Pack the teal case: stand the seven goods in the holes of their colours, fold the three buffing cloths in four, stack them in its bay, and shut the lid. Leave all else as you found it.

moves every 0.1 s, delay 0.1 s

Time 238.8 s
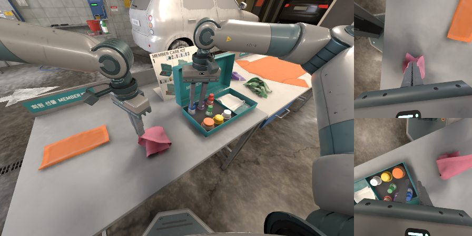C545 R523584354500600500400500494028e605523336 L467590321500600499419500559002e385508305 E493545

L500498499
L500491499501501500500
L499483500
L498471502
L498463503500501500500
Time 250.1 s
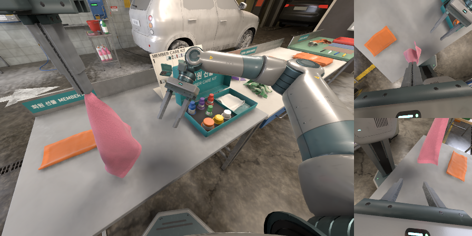C544 R490589333458572444419499559070e598545343 L451535306501600499600499503002e374497287 E493545

R489502494495506503500 L496504491501523500500e495502496
R491501495495505503500 L496507491501520500500
R492501496496504503500 L498515493501516500500
R493501497497504502500 L498522496500512500500
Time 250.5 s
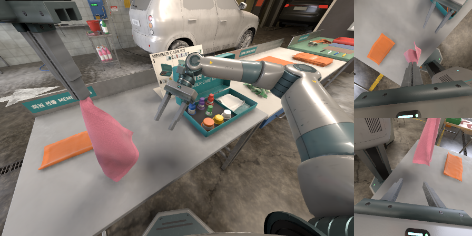C544 R486590332452567443423500564070e599548343 L450538304500600500598500479002e372498286 E493545

R495500497498503502500 L499525498500508500500
R496500497498502501500 L500523499500505500500
L501516498
hold
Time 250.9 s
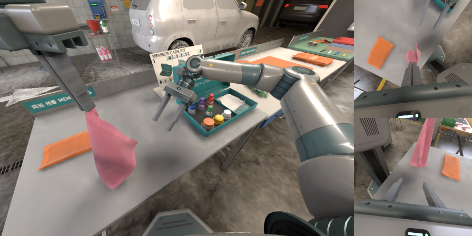C545 R485591331450565443425500566070e600550342 L450545303500600500596500472002e371502287 E493545

hold
hold
L500499499
hold
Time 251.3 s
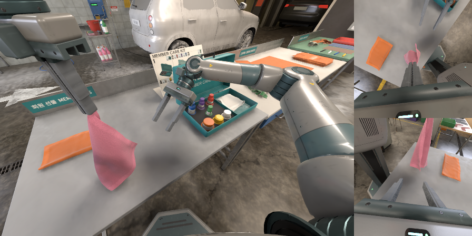C544 R485591331450564443425500566070e599550343 L450547303500600500596500471002e370503288 E493545

hold
hold
R501499499
hold
hold
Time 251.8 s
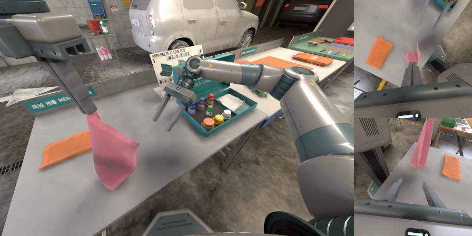C544 R485591331450565443425500566070e599550343 L450547303500600500596500472002e370503288 E493545

R501499499
hold
hold
hold
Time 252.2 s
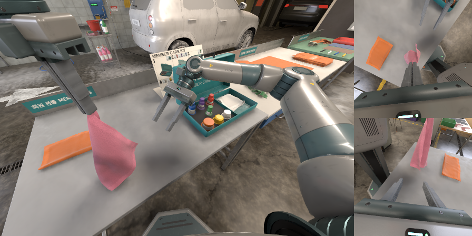C544 R485591331450565443425500566070e600550342 L450547303500600500596500472002e370503288 E493545

R493501495498501502494
R484503491496501504500
R473507485493501507494e486521505
R465509482492501508500e481526506
R463510481492501508494e479527506
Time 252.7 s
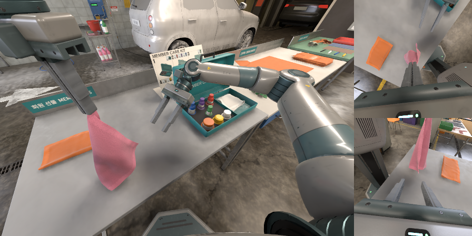C544 R479592328446559440425500567058e596555344 L450547303500600500596500472002e370503288 E493545

R465510481492501507500e480527505
R471510482494501506494
R476510482
R480510483498501502496
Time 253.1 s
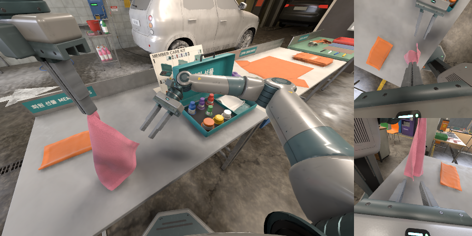C544 R469595323442550436426500567046e591561345 L450547303500600500596500472002e370503288 E493545

R482510483499500501500
R483511483499500501500
R484511483
R485511484
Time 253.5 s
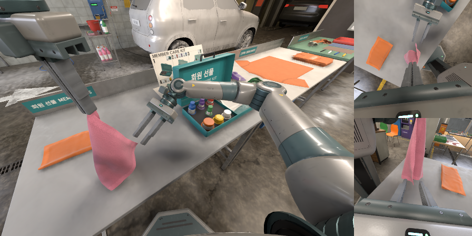C544 R463599317441548435426500567042e586565346 L450546303500600500596500472002e370503288 E493545

R487509486
R492506490
R496502494500500501500
hold
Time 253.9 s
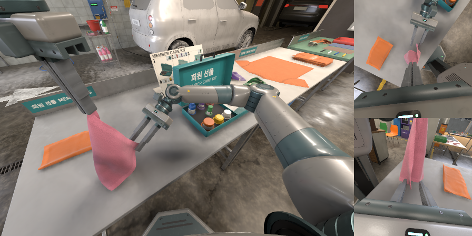C544 R458602312441547435426500568042e582567346 L450546303500600500596500472002e370503288 E493545

hold
hold
hold
hold
R501499499500500500495
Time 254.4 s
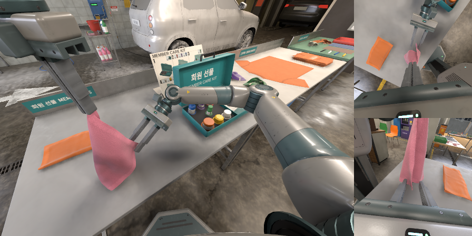C544 R458602312440547435426500568042e582568346 L450546303500600500596500472002e370503288 E493545

hold
R501499499500500500495
R500499499500500500495
R500499499500500500495
